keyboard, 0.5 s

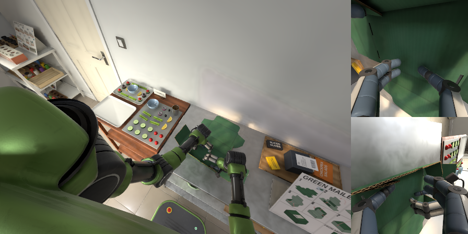R 210 878 308, -54 74 40, -60 -67 44, 60, tips 0 -39 145, 12 38 146, -12 38 146. L 218 923 424, 48 86 -17, -65 48 60, 35, tips 0 26 145, 12 -26 147, -12 -26 147. Base. Head 29 53. Camera 1814, 0 80 60, 100 0 0

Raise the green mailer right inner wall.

R> d66 r11 s8 k5 l6 x1 L> z32
